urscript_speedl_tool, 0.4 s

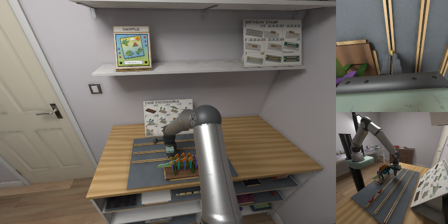R 8 733 574, 0 100 0, -12 0 99, 3. Base. Camera 1603, 0 55 84, 100 0 0

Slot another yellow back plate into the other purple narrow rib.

speedl(in_tool([-0.022, -0.018, -0.171, 0.00, 0.00, 0.00]), a=5)
rq_move(255)
set_base([0.000, 0.000, 0.000])
